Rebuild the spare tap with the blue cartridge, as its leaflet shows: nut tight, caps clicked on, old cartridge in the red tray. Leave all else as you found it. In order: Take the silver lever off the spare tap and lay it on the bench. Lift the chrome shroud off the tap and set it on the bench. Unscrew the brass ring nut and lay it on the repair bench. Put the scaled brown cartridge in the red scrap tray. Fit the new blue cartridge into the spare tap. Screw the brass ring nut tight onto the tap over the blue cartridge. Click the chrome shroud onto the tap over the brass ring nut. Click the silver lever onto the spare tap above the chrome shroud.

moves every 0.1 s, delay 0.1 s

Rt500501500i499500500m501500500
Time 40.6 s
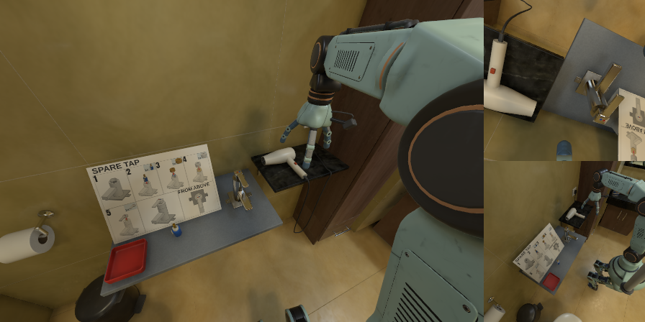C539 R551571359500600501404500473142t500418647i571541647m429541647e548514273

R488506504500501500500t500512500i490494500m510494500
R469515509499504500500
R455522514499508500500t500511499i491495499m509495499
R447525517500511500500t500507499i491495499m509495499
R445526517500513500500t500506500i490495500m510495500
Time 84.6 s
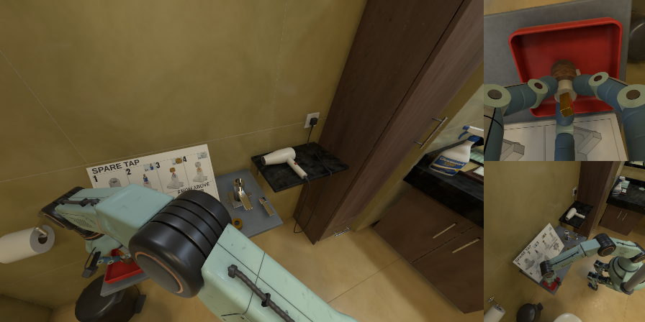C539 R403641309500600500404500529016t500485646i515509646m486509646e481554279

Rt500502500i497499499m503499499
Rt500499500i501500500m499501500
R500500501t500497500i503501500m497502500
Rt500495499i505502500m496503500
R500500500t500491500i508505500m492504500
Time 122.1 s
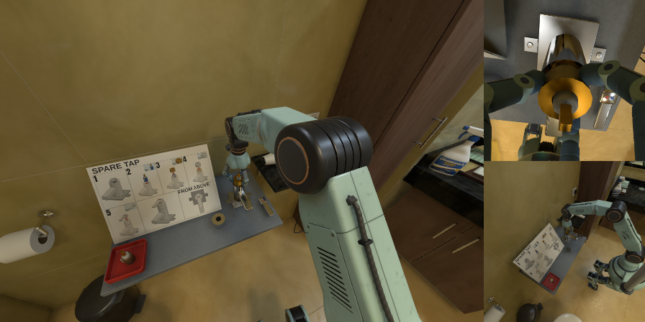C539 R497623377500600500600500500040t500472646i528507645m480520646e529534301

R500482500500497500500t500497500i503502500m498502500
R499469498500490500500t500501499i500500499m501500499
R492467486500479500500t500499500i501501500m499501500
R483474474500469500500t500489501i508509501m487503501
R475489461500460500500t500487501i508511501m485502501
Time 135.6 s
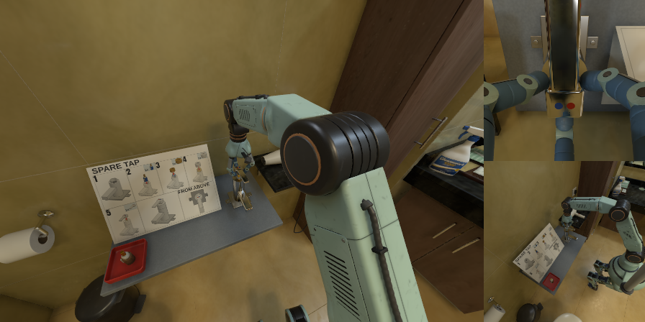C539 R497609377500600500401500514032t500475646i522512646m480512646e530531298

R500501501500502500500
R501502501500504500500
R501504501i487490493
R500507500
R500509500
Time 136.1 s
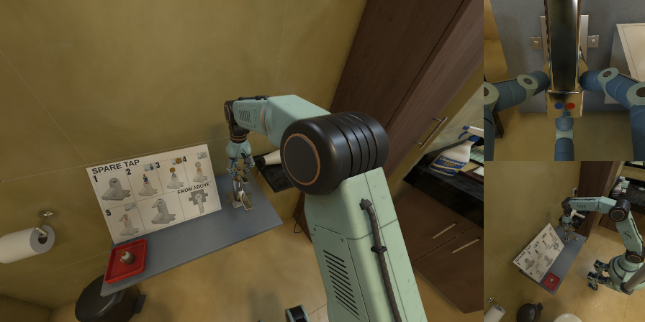C539 R498610377500600500402500518032t500475646i522512646m480512646e530531298

R500508500
R500505500
hold
hold
hold
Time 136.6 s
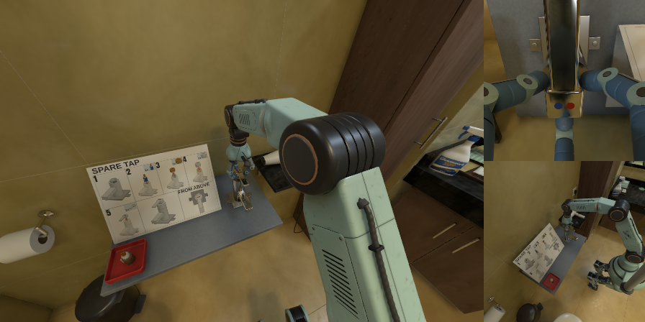C539 R498613377500600500402500518032t500475646i522512646m480511646e530532299

R500505500t501519492i478485487m520488489
R500510500t501529484i466478475m532481477
R500513499t501532481i463477471m535479473
R501514499i463476470
R501517499i464476471
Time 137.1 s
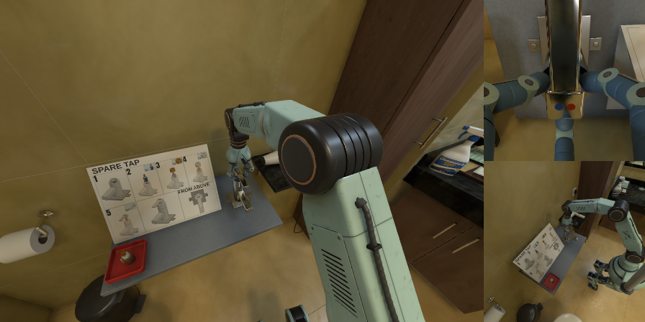C538 R497616378500600501402499518029t500478645i520513645m482511645e529532300

R500520499i463478472m535479473
Rt500529483
Ri465476473m533480476
R501517497
R501517497498501499500
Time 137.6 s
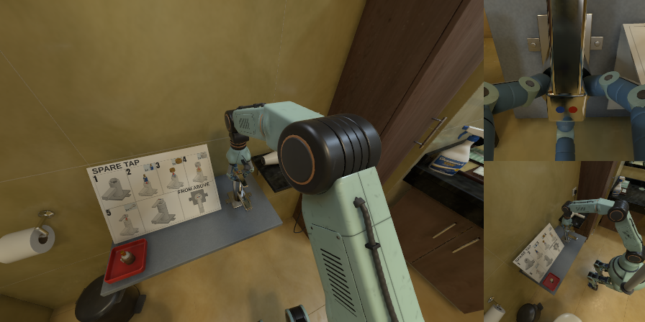C538 R497617378499600502402499517027t500479644i518515644m484511642e529533300

hold
hold
R500510497
R500504497
R500501497
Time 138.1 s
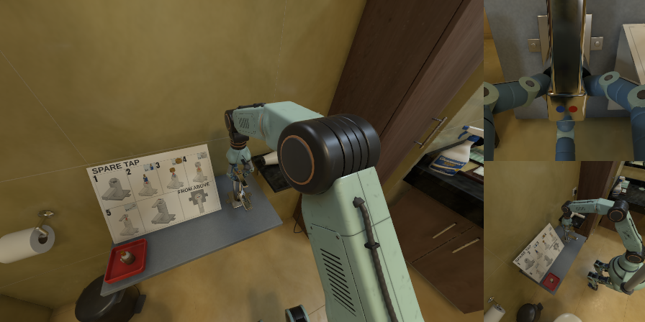C539 R497616378500600501402500518027t500478644i518515645m484511643e529533300

R500498497
R501498497
R501498497
hold
hold
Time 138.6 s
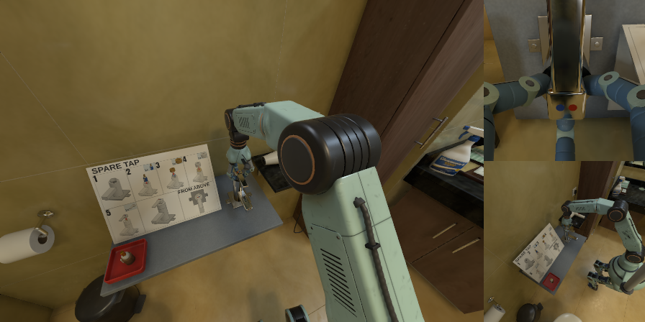C539 R498616377500600500402500518027t500478644i519515645m484511643e530533299

R500499497t500515493i480486489m518489490
R500500497t500499500i499500500m501500500
Rt500498500i502501500m499501500
Rt500496500i503502500m497502500
Rt500492500i508503500m492504501
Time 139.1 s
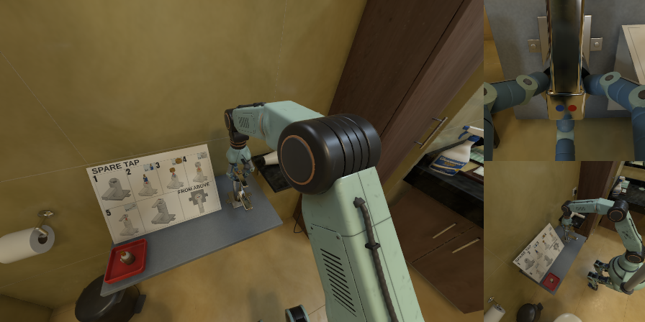C539 R498616377500600500402500518034t500475645i520517646m480513644e529533299

R500498499t500489501i511502501m490505502
R500486500t500492501i508501501m489505502
R501473498t500493501i507501500m491504501
R505469489t500484501i514507500m485508501
R509470478t500483500i516508500m485509500
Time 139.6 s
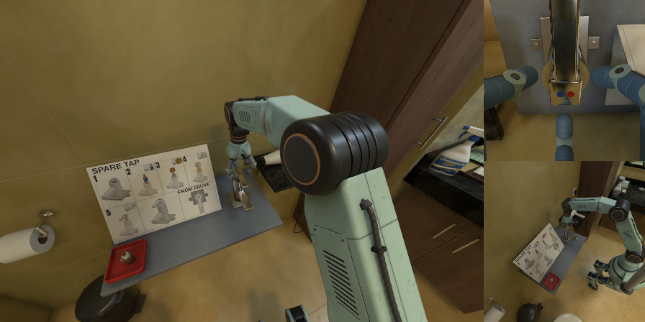C539 R498607375500600500402500518061t500461646i533520646m466519646e531529296

R514471464t500486500m488507500
R517474456
R516477459
R512484469
R506492484
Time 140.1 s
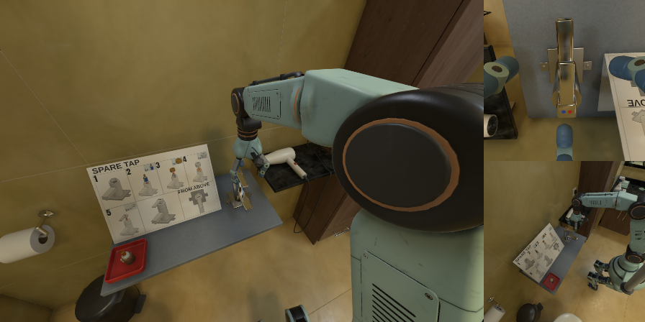C538 R506594356500600501402500518089t500447646i545526646m455526646e539517277

hold
hold
hold
R501500500
hold
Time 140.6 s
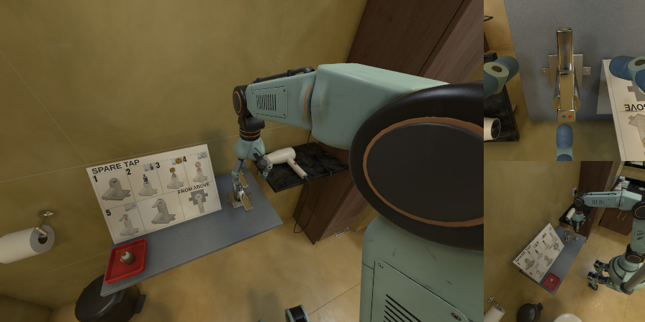C539 R507594354500600500402500518089t500447646i545526646m455526646e540516276

hold
hold
hold
hold
hold
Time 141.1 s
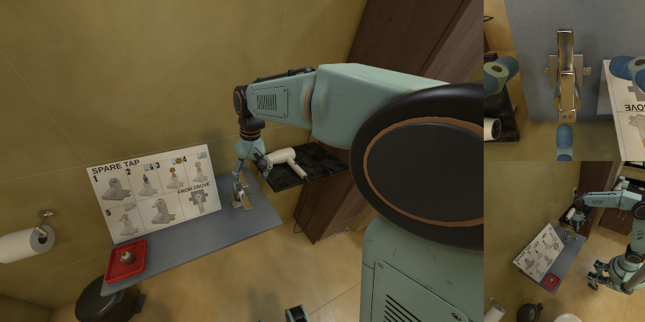C539 R507593354500600500402500518089t500447646i545526646m455526646e540516276

hold
hold
hold
hold
hold
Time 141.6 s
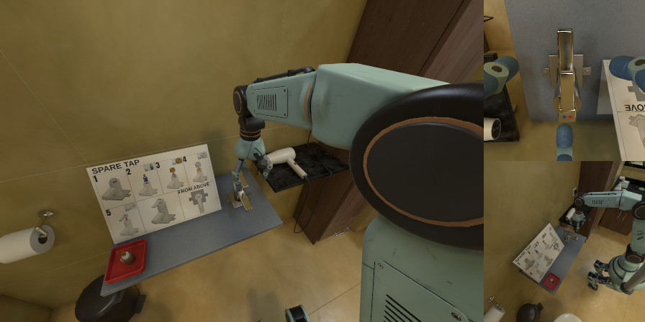C539 R507594354500600500402500518089t500447646i545526646m455526646e540516276

done
